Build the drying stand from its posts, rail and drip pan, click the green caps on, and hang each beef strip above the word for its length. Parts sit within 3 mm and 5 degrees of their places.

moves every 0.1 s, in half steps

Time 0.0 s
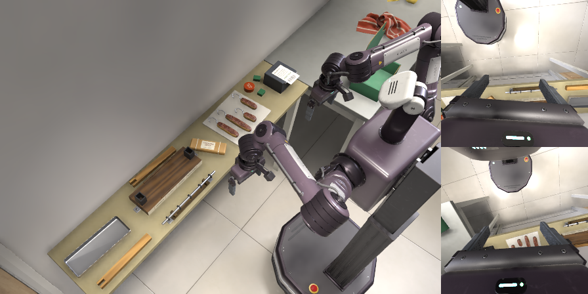C556 R596772473500600500423500436110e675697493 L528795410500600500423500436110e569715346

R504500499 L504498499
B501503502
B504509506
B509518512
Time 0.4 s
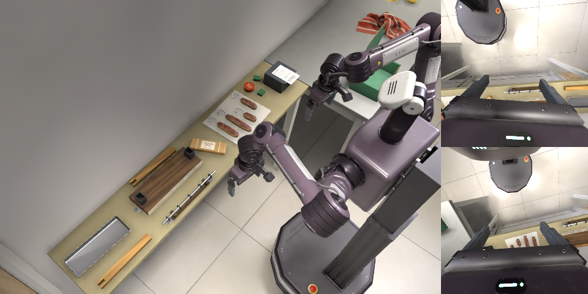C556 R594772471500600500424500435110e672697492 L527795408500600500424500435110e567715345

B514528518
B517537523
R493500495 B520544528
B522549531
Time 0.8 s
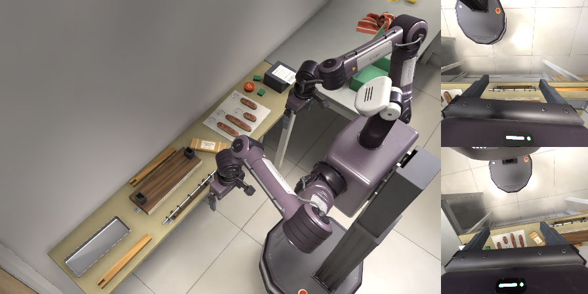C556 R570772462500600500429500429110e651697489 L509795394500600500429500429110e556715335

B524553534
B525555536
B525556537
B525556536
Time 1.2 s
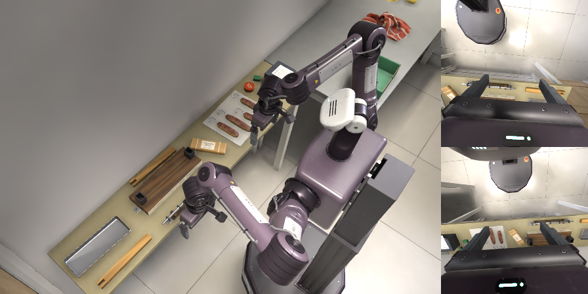C556 R540772445500600500438500422110e617697481 L486795370500600500438500422110e540715318

B524554535
B523550532
B521546529
B518539525
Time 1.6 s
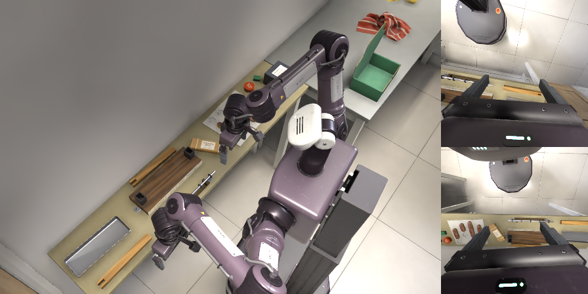C556 R515772427500600500445500416110e588697471 L468795348501600500445501416110e527715300

B514531521
B510522515
B506514509
hold
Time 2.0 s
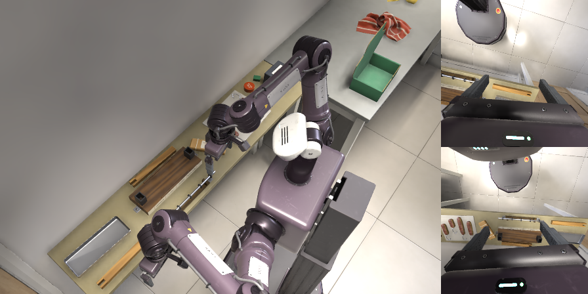C556 R506772419500600500449500414110e574697465 L462795338500600500449501414110e522715291

hold
L503498503 B500500500
L491504508507506503500
L478510511515510505500
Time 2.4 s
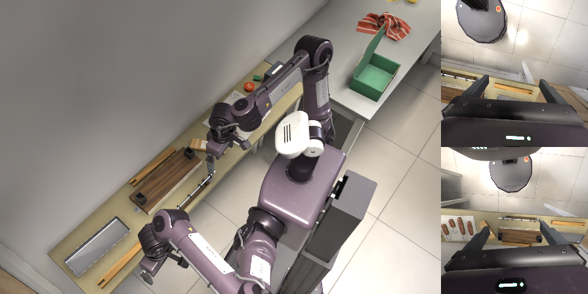C556 R506772420500600500449500414110e574697465 L461796340499600504446503416110e521716290

L472512514520514508500
L474510520521516510500
L473510526523518511500
L469510529527518513500
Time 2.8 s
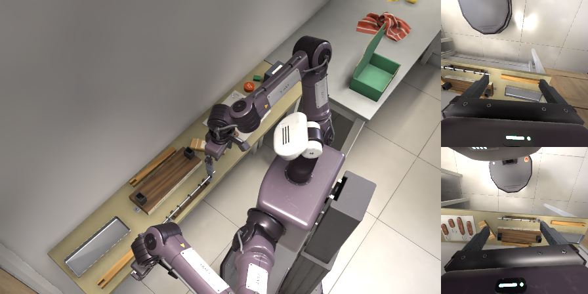C556 R506772419500600500449500414110e573697464 L454799344494597521436512425110e520723285

L467510527529520512500
L466512524527520513500
L468512523527520511500
L471510525527520511500
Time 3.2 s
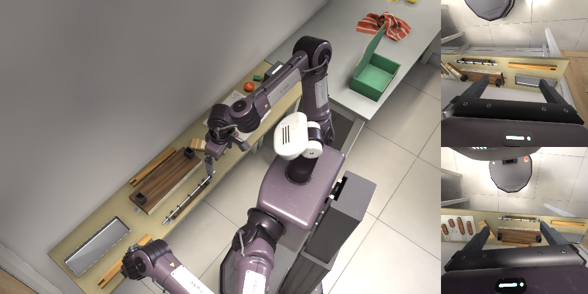C556 R506772419500600500449500414110e573697464 L446802350491590543424521439110e519732279

L471508525527518513500
L472506524527518513500
L472506524529520512500
L472508522529520512500
